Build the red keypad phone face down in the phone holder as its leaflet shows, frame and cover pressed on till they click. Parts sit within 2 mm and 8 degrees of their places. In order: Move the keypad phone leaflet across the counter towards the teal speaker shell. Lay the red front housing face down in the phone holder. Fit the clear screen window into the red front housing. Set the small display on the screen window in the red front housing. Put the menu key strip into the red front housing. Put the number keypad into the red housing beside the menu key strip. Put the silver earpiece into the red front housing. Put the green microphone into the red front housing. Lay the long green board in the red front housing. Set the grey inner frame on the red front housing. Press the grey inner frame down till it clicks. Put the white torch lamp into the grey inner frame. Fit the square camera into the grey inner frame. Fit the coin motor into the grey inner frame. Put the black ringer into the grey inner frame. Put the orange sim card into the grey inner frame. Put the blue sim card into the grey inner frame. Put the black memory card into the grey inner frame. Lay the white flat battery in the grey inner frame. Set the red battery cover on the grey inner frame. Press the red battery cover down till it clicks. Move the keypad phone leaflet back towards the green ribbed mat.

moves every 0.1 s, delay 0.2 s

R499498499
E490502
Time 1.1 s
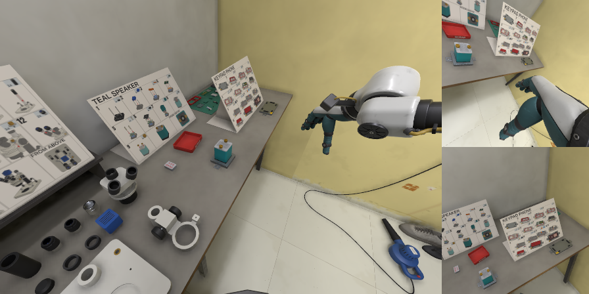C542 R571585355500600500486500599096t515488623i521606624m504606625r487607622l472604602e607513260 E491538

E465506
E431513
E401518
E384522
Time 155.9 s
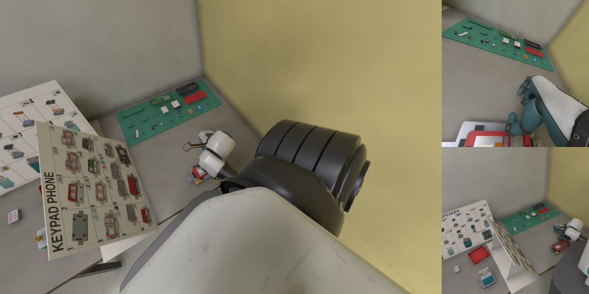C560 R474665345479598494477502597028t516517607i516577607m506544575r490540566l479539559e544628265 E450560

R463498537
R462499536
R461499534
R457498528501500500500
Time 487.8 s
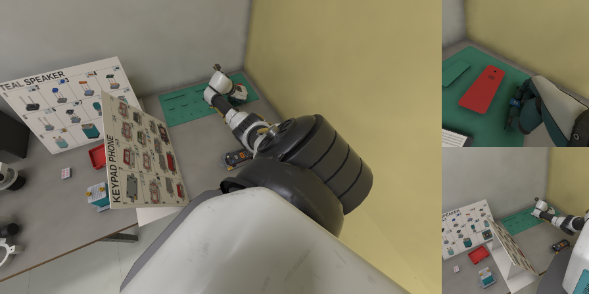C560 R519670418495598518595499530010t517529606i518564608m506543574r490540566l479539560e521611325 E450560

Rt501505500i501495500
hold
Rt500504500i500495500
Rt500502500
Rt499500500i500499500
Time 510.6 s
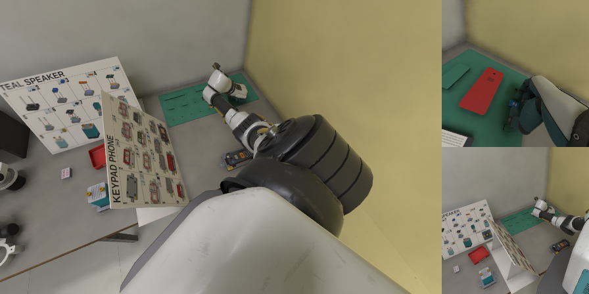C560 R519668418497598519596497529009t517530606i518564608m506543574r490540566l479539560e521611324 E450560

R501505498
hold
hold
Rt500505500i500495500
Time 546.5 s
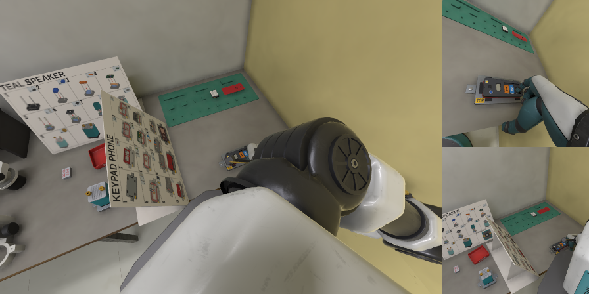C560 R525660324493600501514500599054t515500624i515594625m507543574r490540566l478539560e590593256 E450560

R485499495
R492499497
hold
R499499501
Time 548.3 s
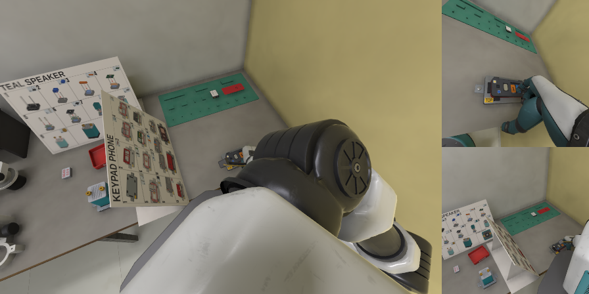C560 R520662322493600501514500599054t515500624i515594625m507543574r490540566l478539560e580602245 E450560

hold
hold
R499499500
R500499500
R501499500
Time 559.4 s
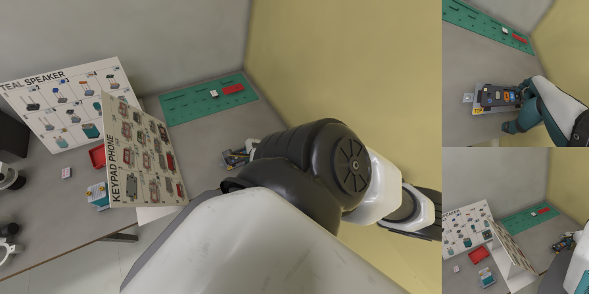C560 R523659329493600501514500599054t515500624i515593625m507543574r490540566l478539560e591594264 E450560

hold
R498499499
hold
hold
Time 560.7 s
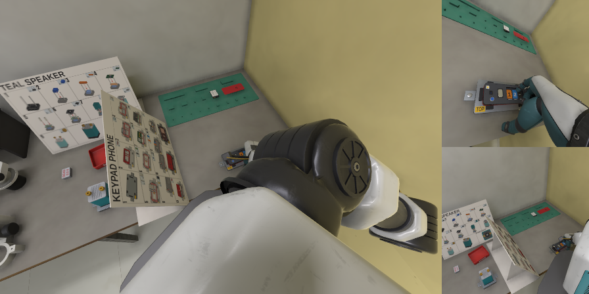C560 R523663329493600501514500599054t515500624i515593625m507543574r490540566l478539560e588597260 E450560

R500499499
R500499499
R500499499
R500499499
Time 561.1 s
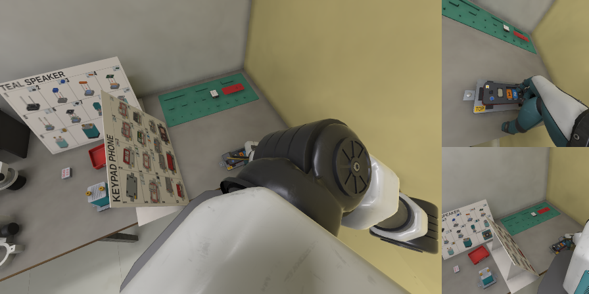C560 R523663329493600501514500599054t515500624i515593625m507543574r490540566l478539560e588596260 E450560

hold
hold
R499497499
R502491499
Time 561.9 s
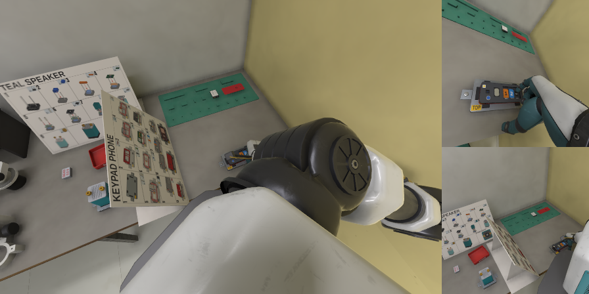C560 R526660328493600501514500599054t515500624i515593625m507543574r490540566l478539560e594588268 E450560

hold
hold
hold
hold
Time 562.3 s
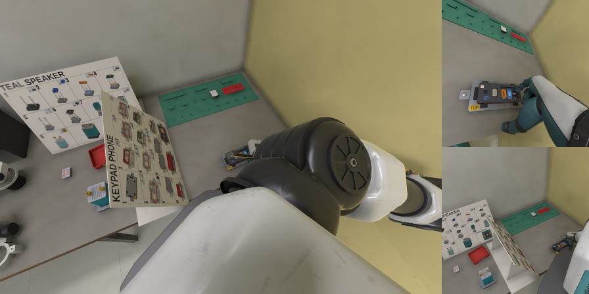C560 R526659328493600501514500599054t515500624i515593625m507543574r490540566l478539560e594588267 E450560

hold
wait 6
R491499510500499501500t500504499i500494496
R484499523500498502500t500505497
R478499535500496502500t500505495i500494492
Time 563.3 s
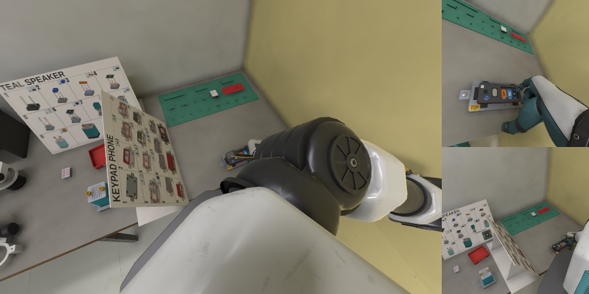C560 R525660330493600501513500599051t515501624i515591624m507543574r490540566l478539560e594589270 E450560

R474499542500495502500t500505493i500496494
R472499545500495503500
R472499545501495503500t499503498i500498500
R474498546501495503500t498501498i500500499
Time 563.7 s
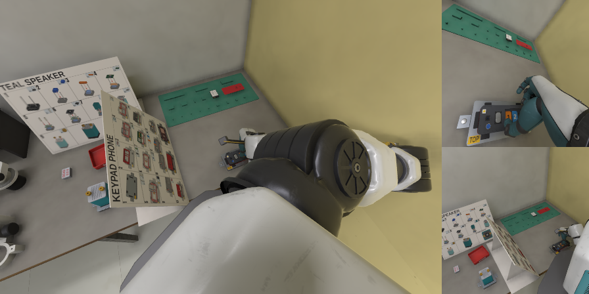C560 R515660346489599500507501600040t516509617i515584616m507543574r490540566l478539560e590589290 E450560

R475498546500495503500t499501498
R478499549500494502500t500500498
R480499550500492502500t501500499
R483499551500492502500
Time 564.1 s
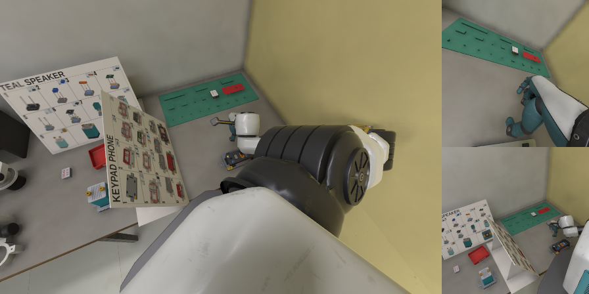C560 R505660368485599498498501600039t514510615i515584615m507543574r490540566l478539560e582594302 E450560

R485499551500492502500
R485499551500492502500
R485499551501491502500
R485499550501491501500
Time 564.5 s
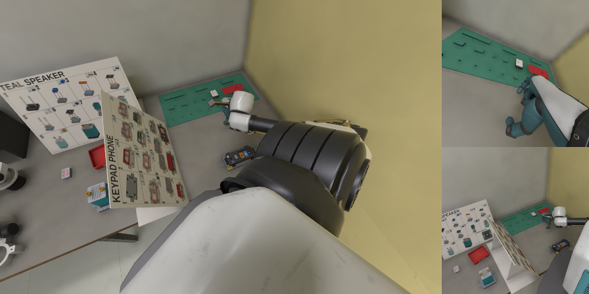C560 R500660387482598496487502599039t515510615i515584615m507543574r490540566l478539560e572600311 E450560

R486499551500492501500
R486499551500492501500
R486500550500492502500
R486500545500493502500
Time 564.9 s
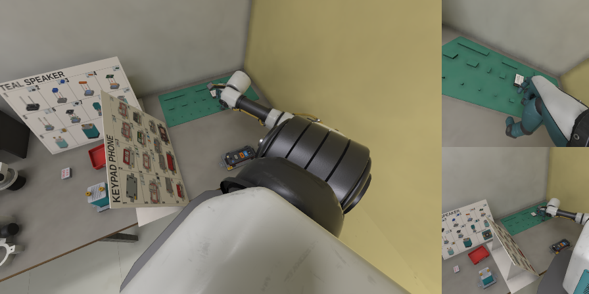C560 R494659409481598493475502597039t515510615i515584615m507543574r490540566l478539560e553606320 E450560

R487500541500493501500
R490505530501494500500
R494513516501497500500
R497515505
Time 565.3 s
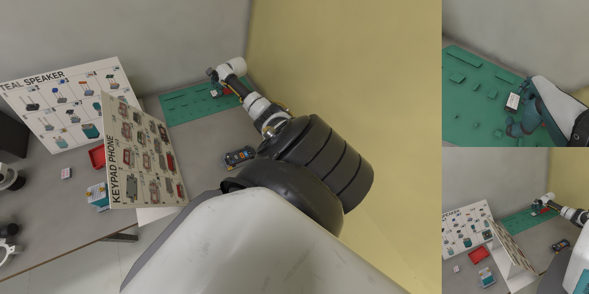C560 R490661427479597490465501594039t515510615i515584615m507543574r490540566l478539560e532603331 E450560

R499508499
R500502498
hold
hold
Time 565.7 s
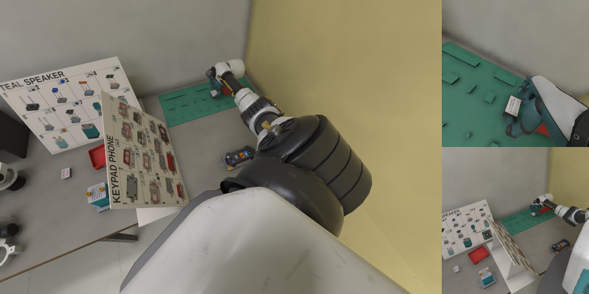C560 R489665428479597491465501594039t515510615i515584615m507543574r490540566l478539560e527602333 E450560

hold
hold
R500498497500499500500
R502497496
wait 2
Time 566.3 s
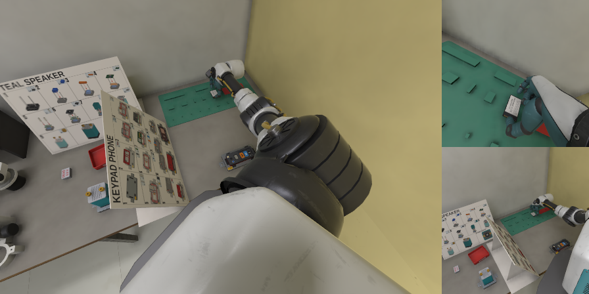C560 R489665428479597491464501593039t515510615i515584615m507543574r490540566l478539560e527602332 E450560

R500497498
hold
hold
hold
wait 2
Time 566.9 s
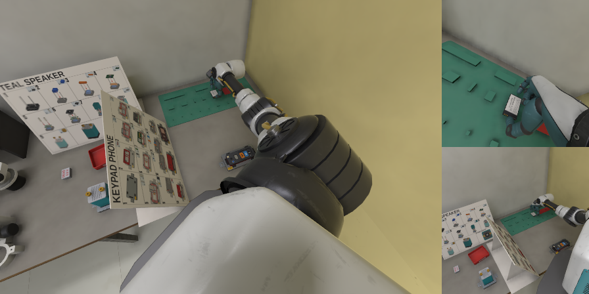C560 R490665428479597491464501593039t515510615i515584615m507543574r490540566l478539560e527602332 E450560

R500502498
R500506498
R499507498501500499500
R500505498
R500502498
hold
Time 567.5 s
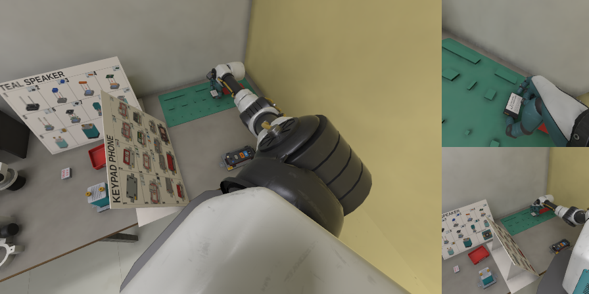C560 R490668428480598491464501593039t515510615i515584615m507543574r490540566l478539560e525603332 E450560

hold
hold
Rt501505493i501495493
hold
Rt501504494i501496494
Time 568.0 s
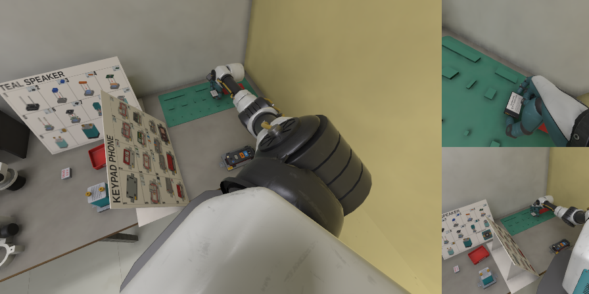C560 R490669428480598491464501593036t515512613i515582613m507543574r490540566l478539560e525602333 E450560

Rt500500501i500499500
Rt500503500i500496499m500500498r500500499l501501498
Rt500504499i501495498m500500497r500500497
Rm500500497l501500497
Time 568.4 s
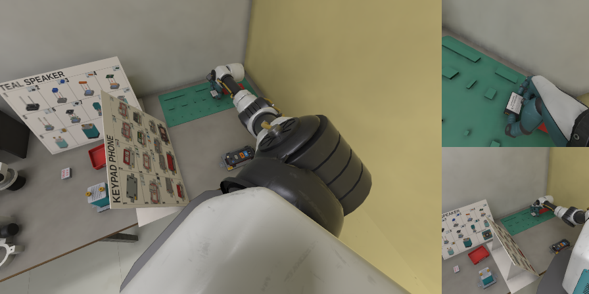C560 R490669428480598491464501593031t516515609i516578609m507543574r490540566l479539559e525602333 E450560

Rt500505499m500500497r500500497l501500497
Ri500496499m500500497r500500497
Rm500500497r500500497l500500498
Rm500500497r500500497l500500498
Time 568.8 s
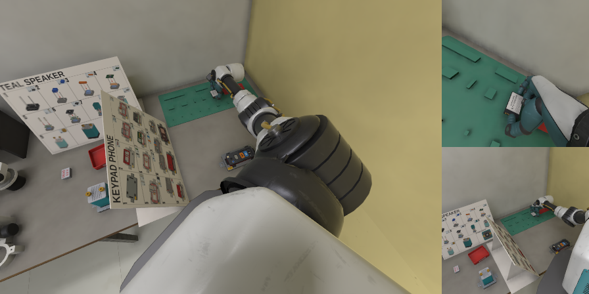C560 R490669428480598491464501593032t516515608i516578608m507544569r490540562l479539556e525602332 E450560

R500496498
R500493498m500500497r500501498l500501498
R500491498
R500490498
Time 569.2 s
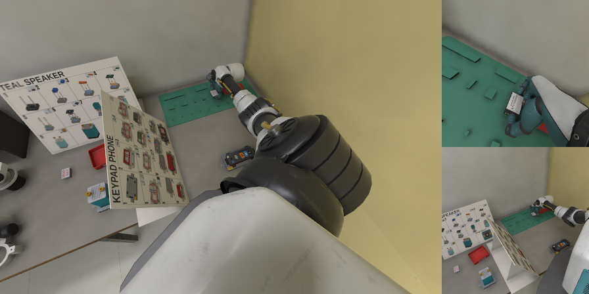C560 R490668428480598492464501593032t516515609i516578608m507544566r490540559l479540553e526603332 E450560

R500492498m500501499r500501499l500501499
hold
R500497498
R500497498
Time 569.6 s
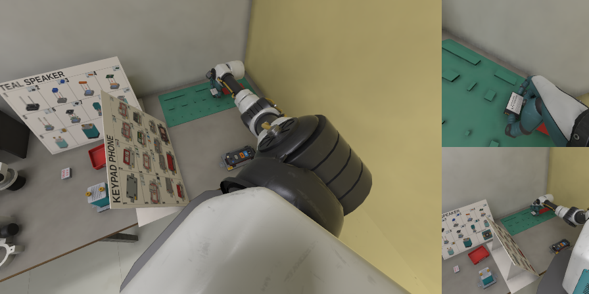C560 R490666428480598491464501593032t516515609i516578608m507544564r490542557l478541552e527603332 E450560

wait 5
R502492494500503500500
R505488487500506500500
R510490476500511500500
R513495466500515500500
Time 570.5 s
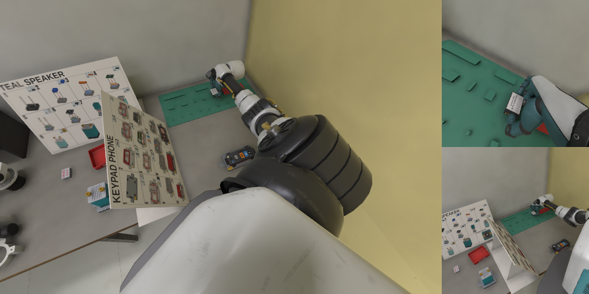C560 R490664426480598492467501594032t516515609i516578608m507544564r490542557l478541552e532605329 E450560

R515498459500518501500
R515498457500519501500
R514498457500520501500
R514498458499520500500
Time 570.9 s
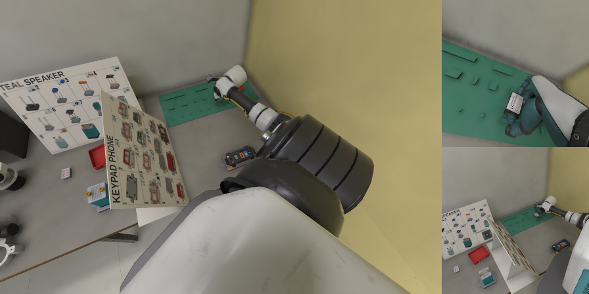C560 R495663413478598497488500599032t516515608i516578608m507544564r490542557l478541552e551610318 E450560

R515499458499520500500
R515500458499520500500
R515500458500520500500
R515499458499520500500
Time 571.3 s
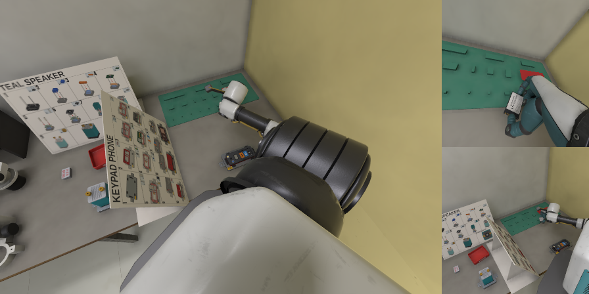C560 R501662396478597503517500599032t516515608i516578608m507544564r490542557l478541552e563609308 E450560

R515499458499520500500
R515500458499520500500
R515500458499521499500
R514500459499520499500
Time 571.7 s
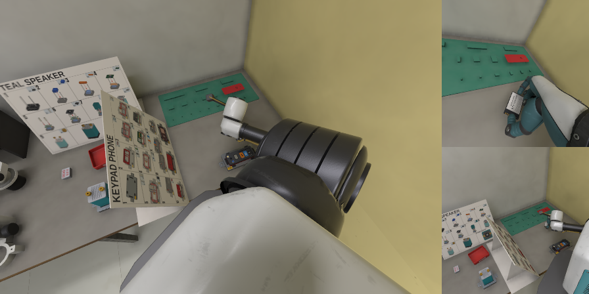C560 R508662379479597510544501590032t516515608i516578608m507544564r490542557l478541552e568611297 E450560

R514500458499520499500
R514500458499520500500
R514500458499520500500
R514501458499520499500
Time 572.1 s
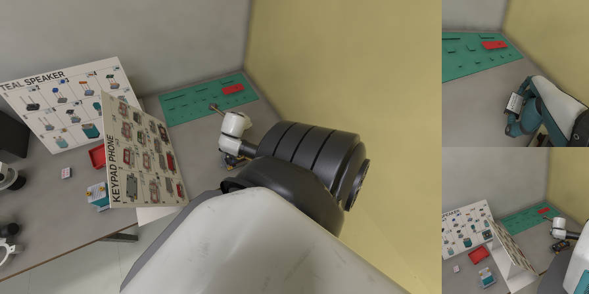C560 R514662362482597515568501573032t516515609i516578608m507544564r490542557l478541552e567616283 E450560

R514501459499520499500
R513500460499520499500
R510499467500516500500
R507500476500512500500
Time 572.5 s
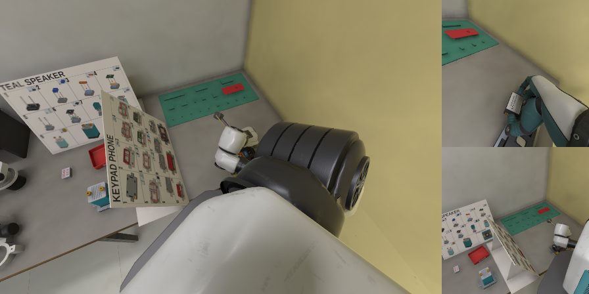C560 R521662345487597519586501551032t516515609i516578608m507544564r490542557l478541552e563621267 E450560

R504501487
R501502495499502499500
hold
R498500500
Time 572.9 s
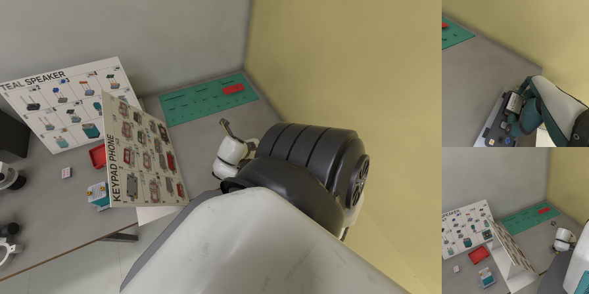C560 R524663337490597520592501538032t516515608i516578608m507544564r490542557l478541552e561621260 E450560

hold
hold
hold
hold
R498499501
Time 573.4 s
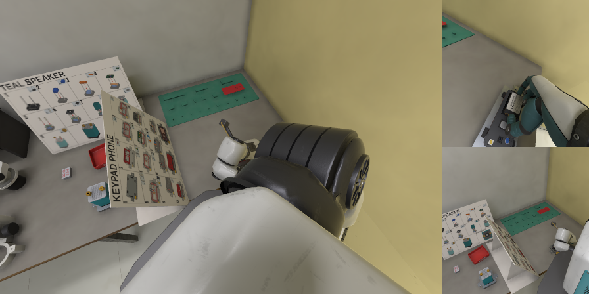C560 R524663337490598520592501538032t516515609i516578608m507544564r490542557l478541552e560621260 E450560

R497500502
hold
hold
hold
hold
